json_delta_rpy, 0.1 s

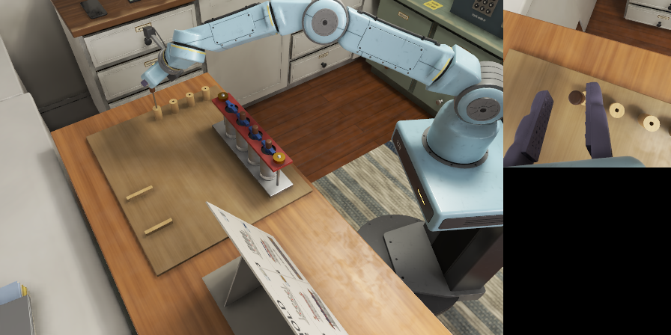R 855 -248 1020, 61 -40 -68, -54 -84 1, 34. Camera 640 693 1703, -4 -64 -76, -100 7 -2

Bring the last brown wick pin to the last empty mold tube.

{"arm": {"position": {"x": 0.6, "y": -0.2, "z": -0.6}, "rotation": {"roll": 0.1, "pitch": -0.1, "yaw": 0.1}}}
